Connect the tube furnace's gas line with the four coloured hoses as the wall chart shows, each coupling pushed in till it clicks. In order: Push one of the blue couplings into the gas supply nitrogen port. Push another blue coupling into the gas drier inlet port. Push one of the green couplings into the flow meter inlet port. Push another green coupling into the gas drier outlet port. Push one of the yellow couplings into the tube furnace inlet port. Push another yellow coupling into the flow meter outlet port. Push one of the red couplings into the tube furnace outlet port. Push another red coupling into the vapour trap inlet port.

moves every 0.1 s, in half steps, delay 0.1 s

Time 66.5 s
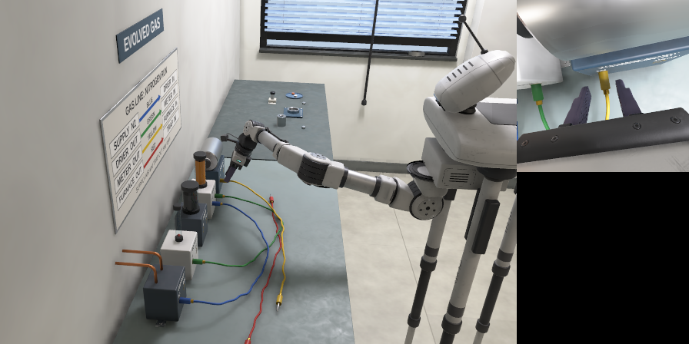C527 R482726668456590501504501600040e554673590

R566480417499470502500e509470418
R557490399500468500500e507492409
R545498383500466497500e513494405
R536504375498466499500e515504405
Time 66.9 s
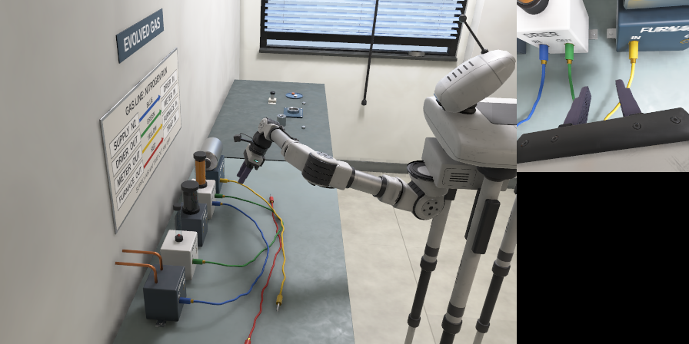C527 R495721652455589492485501599040e556666574

R531506371498466499500e517516404
R528510372500466500500e524512405
R528508372500466500500e533500410
R531508371498466499500e540490416
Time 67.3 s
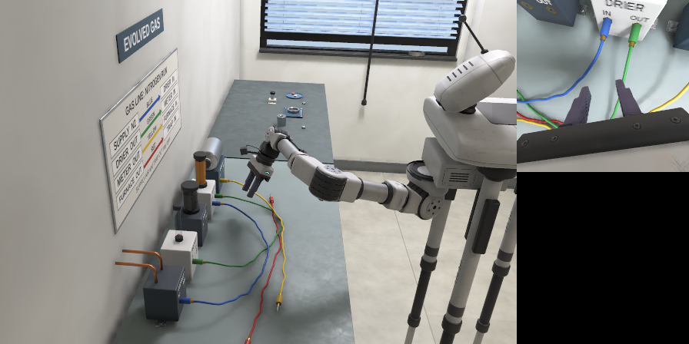C527 R502722626458589481462501592040e560667553

R531506371498464499500e545492417
R530508370498464499500e549496418
R530508370498466499500e554496422
R531508371498466499500e558496426
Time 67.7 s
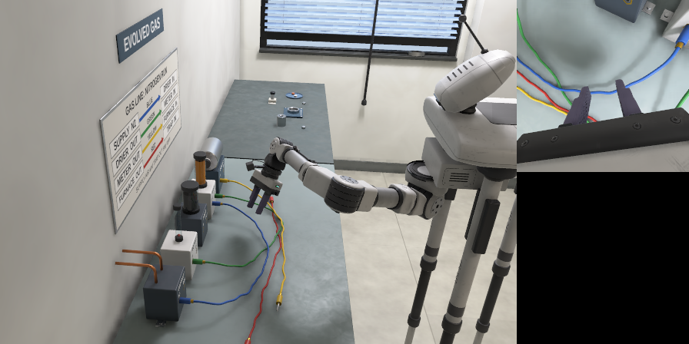C527 R508723599464589471440502580040e570666535

R531506374499466502500e561498429
R531506374499466502500e564496434
R531506374500468500500e566500438
R531506374498468499500e568502442
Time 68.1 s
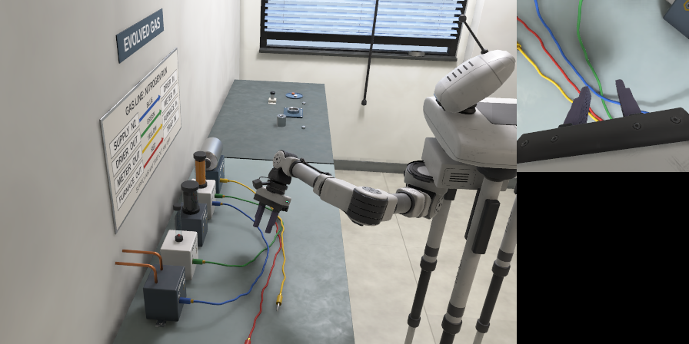C527 R515724573471588463423501563040e583665520

R531506374498466499500e567502449
R532508377499466502500e567502455
R531508381499466502500e564502460
R528508387500468500500e557504467
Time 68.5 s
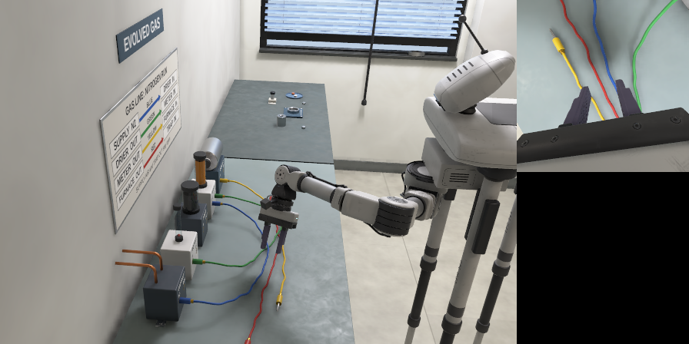C527 R522726547481588457410501543040e597666509

R525510400500470500500e548504475
R522510419498474499500
R516506445497482500500
R509502465499488502500
